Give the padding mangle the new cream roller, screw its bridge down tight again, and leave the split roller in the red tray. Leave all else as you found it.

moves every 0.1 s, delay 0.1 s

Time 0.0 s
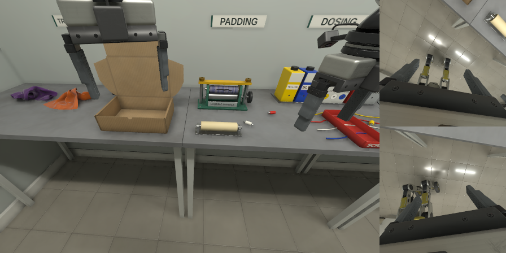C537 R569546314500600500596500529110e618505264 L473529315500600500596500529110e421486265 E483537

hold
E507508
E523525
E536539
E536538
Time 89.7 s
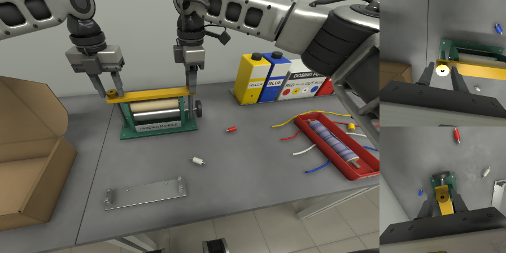C546 R500565354500600500530500405041e559520314 L442565344499600500598501520041e403514284 E492546

R500500500500440500500 L500500500500440500500e501494499
R500500500500440500500 L500500500500440500500
R500500500500440500500 L500500500500440500500
R500501500500440500500 L500500500500440500500
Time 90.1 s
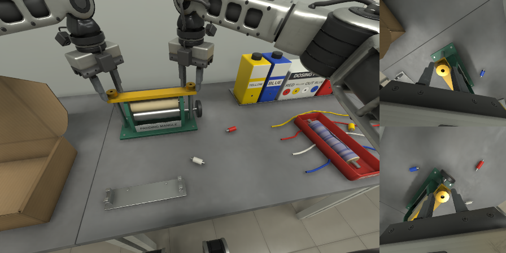C546 R500564354500600500593500464041e559520314 L442565344500600500546500589041e403512284 E492546

R500501500500444500473 L500500500500444500473e501494499
R500500500500465500500 L500500500500464500500
R500499500500487500500
hold
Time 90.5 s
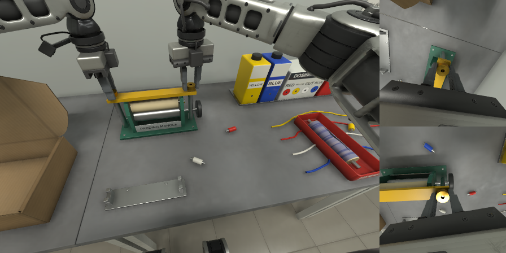C546 R500565354500600500593500537029e559521314 L442565344500600500473500596028e403511283 E492546

R500499500500504500500 L500500500500504500500
R500499500500525500500 L500500500500525500500
R500498500500548500500 L500499500500547500500
R500498500500558500500 L500499500500558500500e499503500
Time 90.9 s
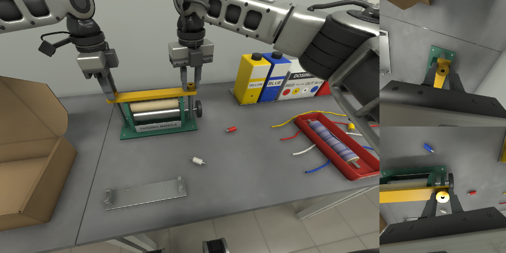C546 R500565354500600500597500524029e559521314 L442565344500600500486500599028e403512283 E492546

R500497500500560500500 L500498500500560500500
R500497500500560500500 L500497500500560500500
R500496500500560500500 L500497500500560500500e500501500
R500496500500560500500 L500496500500560500500
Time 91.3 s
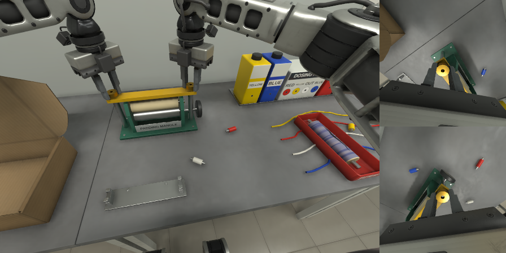C546 R500565354500600500581500441029e559520313 L442565344500600500567500574028e403514283 E492546

R500495500500560500500 L500496500500560500500
R500495500500561500500e499492499 L500496500500560500500
R500495500500561500500 L500496500500560500500
R500495500500560500500 L500496500500560500500e501500501
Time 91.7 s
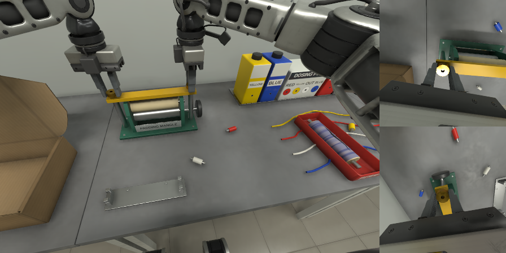C546 R500565354500600500504500400029e559519313 L442565344500600500600500494028e402515284 E492546

R500495500500560500500 L500496500500560500500e501500501
R500495499500560500500 L500496500500560500500e501501501
R500495499500560500500 L500496500500561500500e501501501
R500496499500561500500 L500496500500561500500e501501501
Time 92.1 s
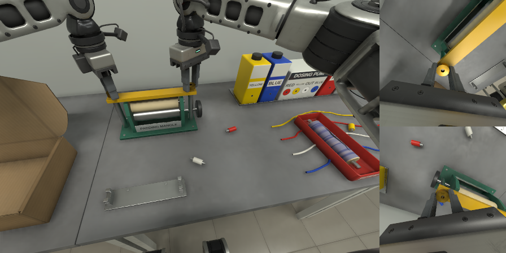C546 R500565354500600500425500434030e559518313 L442565344500600500558500419028e402516284 E492546

R500496499500561500500 L500496500500562500500e500502500
R500497499500562500500 L500497500500562500500e500501500
R500498500500562500500 L500498500500561500500
R500499500500561500500 L500499500500561500500
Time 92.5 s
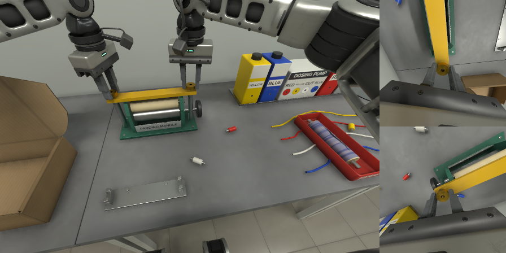C546 R500564354500600500401500517030e559517313 L442564344500600500473500404030e402517284 E492546

R500500499500561500500 L500499500500561500500
R500500499500561500500 L501500500500562500500e500501500
R500500500500562500500 L500500500500562500500
R501500500500561500500 L500500499500561500500
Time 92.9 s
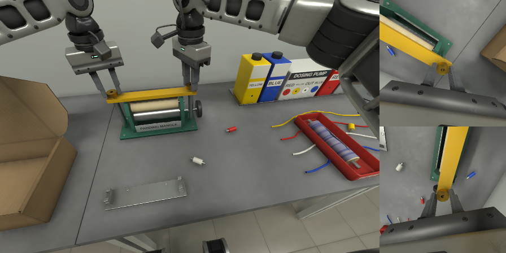C546 R500564354500600500452500588030e558515313 L442564344500600500408500462029e402519284 E492546

R501500500500557500500 L500500499500557500500
R500500500500537501500 L500500500500536500500
hold
hold
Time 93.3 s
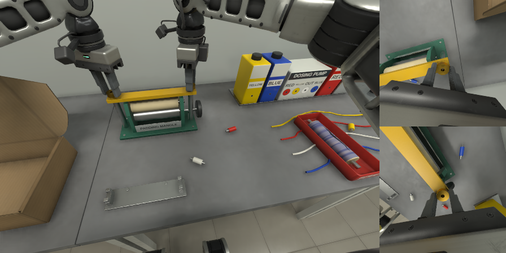C546 R500564354500600500523500597030e558514313 L442564344500600500406500534029e402520285 E492546

L500500499500501500500
hold
R501500500500502500523 L500500500499501500523
hold
R500500500 L500500500500501500500
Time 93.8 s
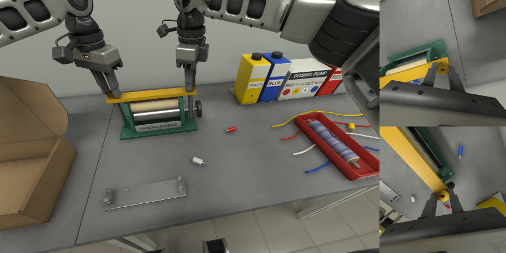C546 R500564354500600500526500597043e559514313 L442564344500600500407500536037e402520285 E492546

hold
R500498499 L500498500e500495499
R500488500 L500487500
R501474498500498500508 L501474498500498500507
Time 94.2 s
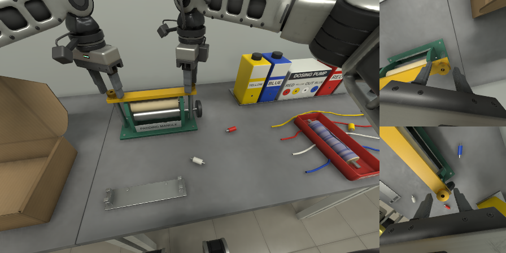C546 R500563354500600500527500596052e559514313 L442564344500600500407500537052e402519285 E492546

R503462490500488500500 L503463489500488500500
R508457479500477500521 L505457478500477500516
R512460468500465500500 L507459467500465500500e490473484
R515468461500457499507e526481490 L508467460500457500508e488470479
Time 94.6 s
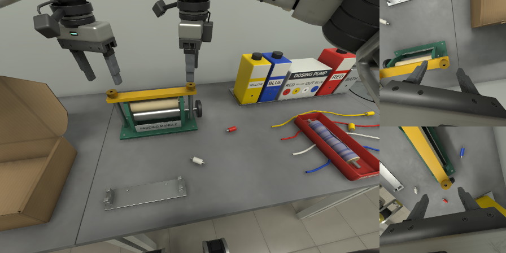C546 R502549350499600500510500600073e561508311 L443549339500600500402500520072e402513283 E492546

R514476464500460499500e523484490 L507476463499460500500e489478482
R511482472499469500500e517487491 L506483472499469500500e493487487
R506491486499483500500e509492494 L504491485499482500500
R502497496
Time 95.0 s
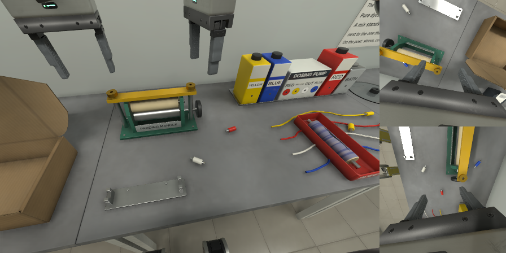C546 R507537335500600500455499589080e571501306 L446538325500600500406500465080e397503275 E492546

hold
R499501500500500500500
hold
R500500500
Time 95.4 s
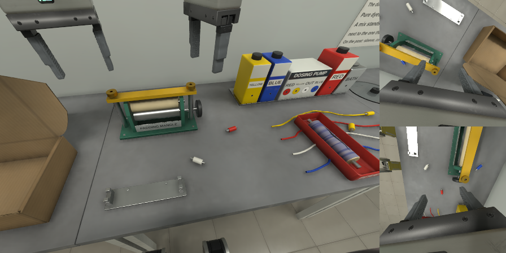C546 R508537334500600500451500587080e572500306 L446537323500600500408500460080e397502275 E492546

hold
hold
hold
hold
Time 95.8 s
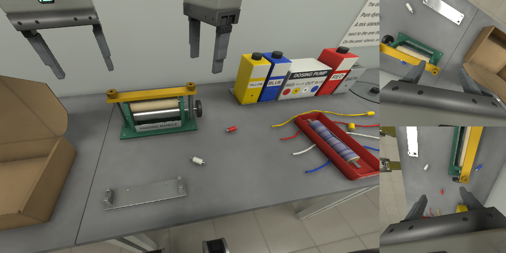C546 R508537334500600500450500587080e572500306 L446537323500600500408500460080e397502275 E492546

hold
hold
hold
hold
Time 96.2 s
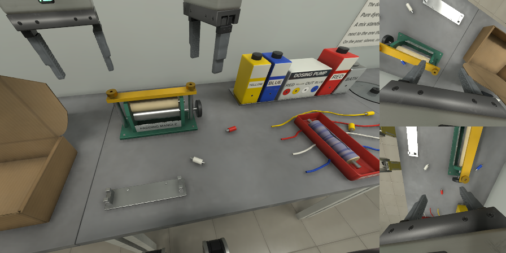C546 R508537334500600500451500587080e572500306 L446537323500600500408500460080e397502275 E492546

done
